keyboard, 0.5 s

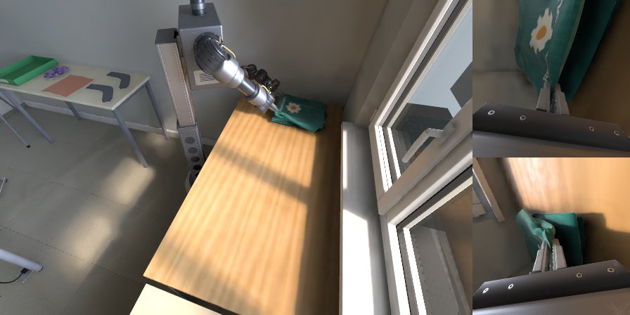R 241 879 1203, 74 61 -27, -57 79 21, 8. L 304 879 1374, 74 61 -28, -57 79 21, 7. Base. Camera 963, -3 75 66, 100 3 0

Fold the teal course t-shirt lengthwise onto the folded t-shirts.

R> a3 f9 L> a4 f8 w1 j1 x2
